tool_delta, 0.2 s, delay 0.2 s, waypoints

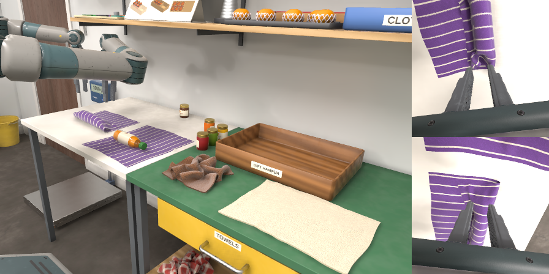R -442 374 1440, -13 98 12, -66 0 -75, 28. L -630 374 1606, 0 100 0, -66 0 -75, 28. Base. Camera 529, 1 36 93, 100 -3 0

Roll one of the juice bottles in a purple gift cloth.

R546521498499501500500 L500501500499500500500 B500500500
